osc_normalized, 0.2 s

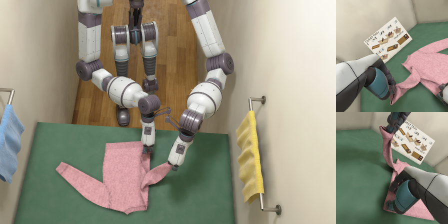R 618 -53 840, 1 4 -100, 94 -35 0, 30, tips 21 32 153, 30 83 155, 6 83 154. L 779 14 992, 0 0 -100, -88 47 0, 0, tips 20 -42 152, 26 -59 154, 7 -57 153. Base. Camera 1183 -267 2385, -42 20 -88, 24 97 11

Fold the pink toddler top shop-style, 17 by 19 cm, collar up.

[0.013, 0.009, -0.009, -0.034, 0.008, -0.008, 0.49, 0.000, 0.000, 0.000, 0.000, 0.000, 0.000, 0.000, 0.000, 0.000, 0.000, 0.000, 0.000, 0.000, 0.000, 0.000, 0.99, 0.000, 0.000, 0.000, 0.000, 0.000, 0.000, 0.000, 0.000, 0.000, 0.000, 0.000, 0.000]
